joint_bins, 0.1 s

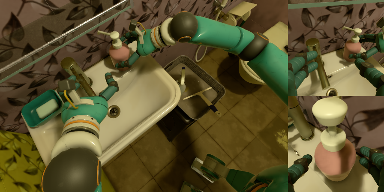R joints 80 63 -22 101 -123 68 -68, 705 -215 917, 74 30 -59, 38 -93 0, 90, tips 0 -54 146, 12 53 147, -12 53 147. L joints 99 34 -23 96 -128 75 -76, 665 -47 1022, 61 -64 -47, -73 -69 -1, 70, tips 0 44 145, 12 -43 147, -12 -43 147. Torso joints 315. Camera 449 24 1360, 21 -29 -93, -85 -52 -3

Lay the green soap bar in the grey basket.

118 138 136 141 133 128 132 189 128 128 128 128 128 128 128 128 128 130 134 126 124 127 135 131 144 128 128 128 128 128 128 128 128 128 128
